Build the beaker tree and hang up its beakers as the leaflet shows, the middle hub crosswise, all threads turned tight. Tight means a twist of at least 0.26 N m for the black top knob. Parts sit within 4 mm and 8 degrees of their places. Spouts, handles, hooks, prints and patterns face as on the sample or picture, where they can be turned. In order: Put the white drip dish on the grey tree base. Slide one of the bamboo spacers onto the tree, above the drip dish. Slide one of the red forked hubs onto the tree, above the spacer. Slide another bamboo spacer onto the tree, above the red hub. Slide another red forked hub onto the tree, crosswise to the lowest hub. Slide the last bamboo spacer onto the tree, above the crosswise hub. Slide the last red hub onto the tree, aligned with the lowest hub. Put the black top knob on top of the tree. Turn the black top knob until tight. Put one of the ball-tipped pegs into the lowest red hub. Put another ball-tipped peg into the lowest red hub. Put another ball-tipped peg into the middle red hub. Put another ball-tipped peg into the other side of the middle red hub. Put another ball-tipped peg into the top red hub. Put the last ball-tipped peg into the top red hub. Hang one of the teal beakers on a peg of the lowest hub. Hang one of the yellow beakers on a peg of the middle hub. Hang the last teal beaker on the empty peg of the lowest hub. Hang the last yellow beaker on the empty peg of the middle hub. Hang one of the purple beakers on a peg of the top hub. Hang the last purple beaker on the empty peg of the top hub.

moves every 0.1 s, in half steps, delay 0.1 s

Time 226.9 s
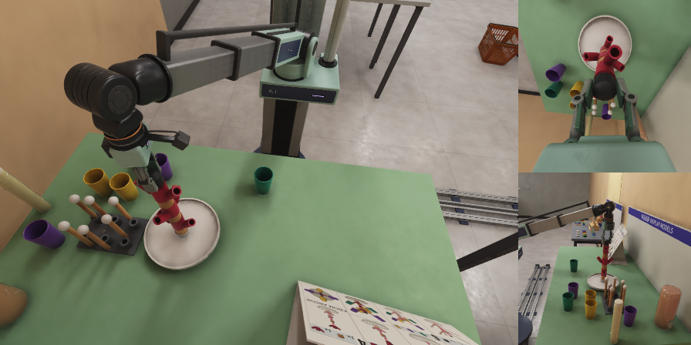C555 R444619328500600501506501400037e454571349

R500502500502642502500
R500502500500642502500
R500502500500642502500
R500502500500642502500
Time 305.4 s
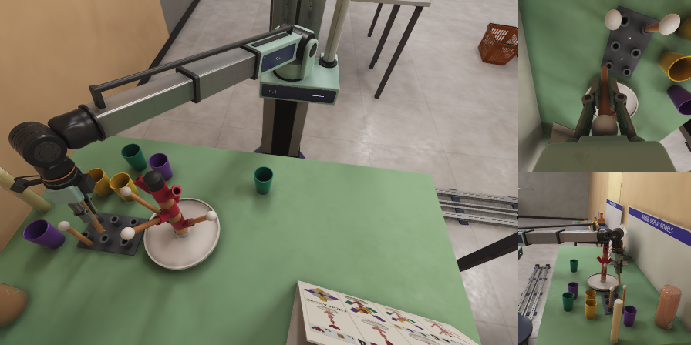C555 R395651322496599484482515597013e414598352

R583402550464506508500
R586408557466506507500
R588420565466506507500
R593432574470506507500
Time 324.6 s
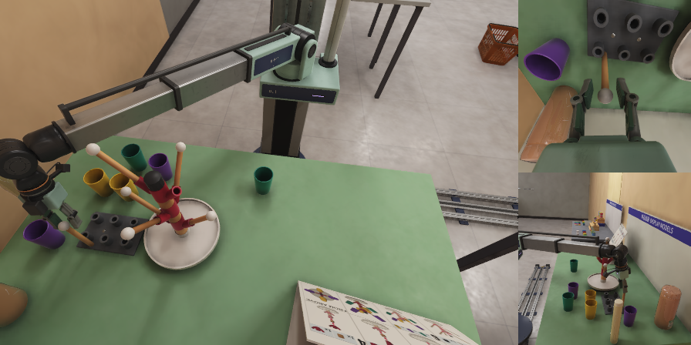C555 R371667323501598479600500503040e388614353

R500564488
R500554490
R499540492
R501530494
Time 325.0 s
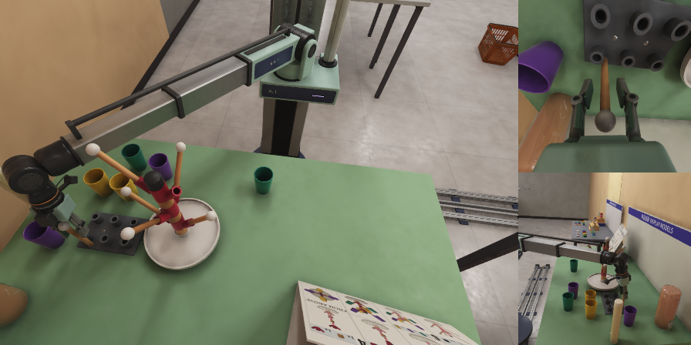C555 R372678321501598480600500503040e388624350

R501520496
hold
hold
R500500500500500502460
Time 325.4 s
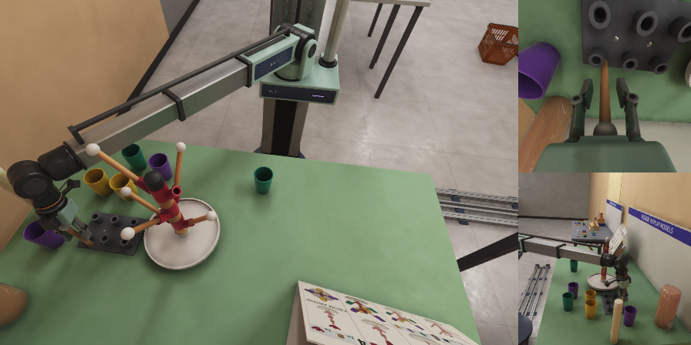C555 R372682320501598480600500503040e388628349

R500500500
hold
hold
hold
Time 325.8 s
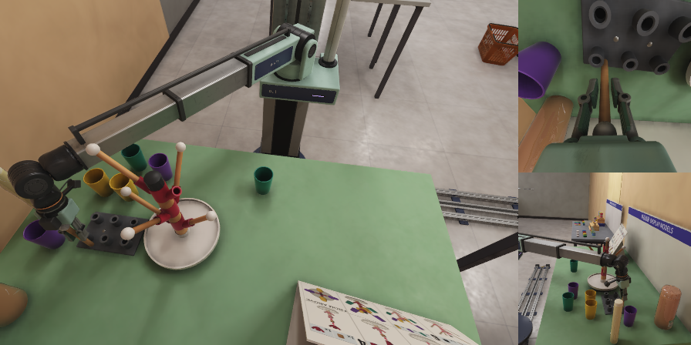C555 R372682320500598479600501503013e389628350

hold
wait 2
R500486500
R500470500
R500446500
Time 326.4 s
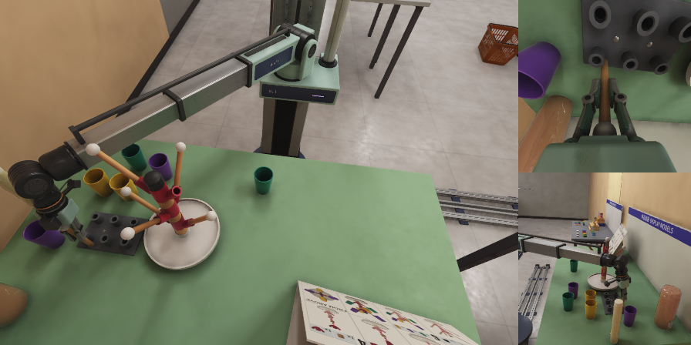C555 R372682320500598480600501503013e389627350

R502426500
R510402502500498500500
R522382502502496502500
R538370502503494505500
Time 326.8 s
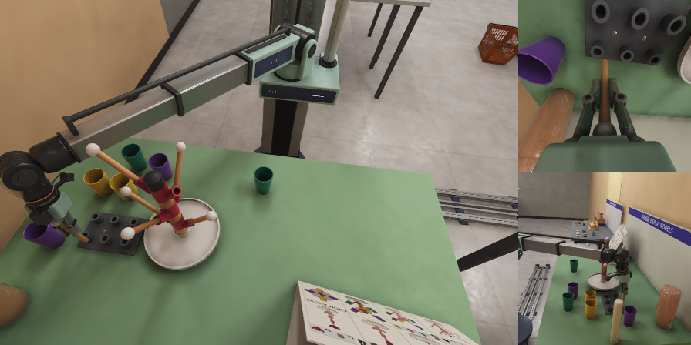C555 R372671320500598479600501503013e389618350

R550366502505492505500
R563368500507492507500
R572372496508492512500
R582378493510492514500
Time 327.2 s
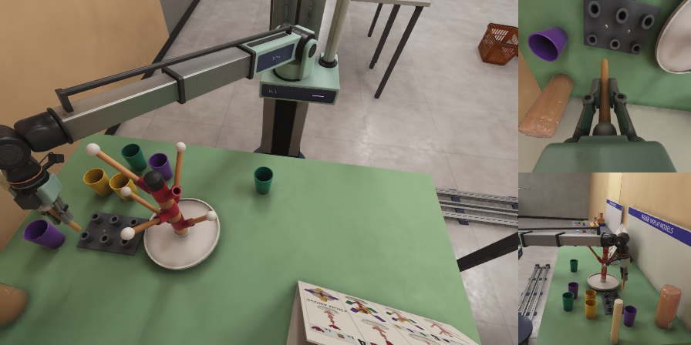C555 R379650320498598482600503507013e396599349

R593386489510490516500
R600394486511490518500
R608402484511492520500
R614410483511492522500
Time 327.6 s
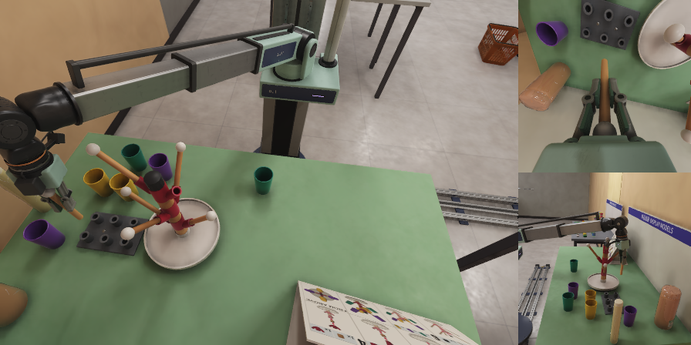C555 R393632319490599486599511513013e413582346

R623420482509492522500
R627430481508492524500
R631440481506494523500
R635448480506494525500
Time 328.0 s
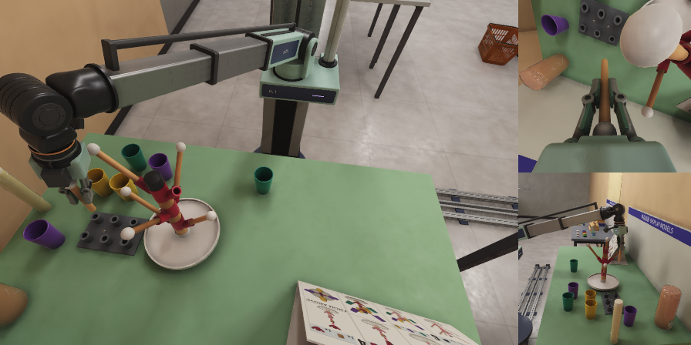C555 R412618316479597491596523518013e436571342

R637456482504494525500
R641460483504494525500
R640462487504496523500
R643464492506496523500
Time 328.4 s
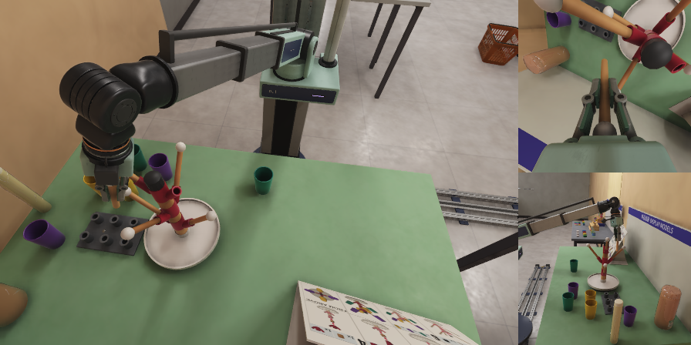C555 R431611314467594492592534521013e463566339

R642468497508496524500
R642472510508496526500
R636478521510496526500
R612496533510498524500
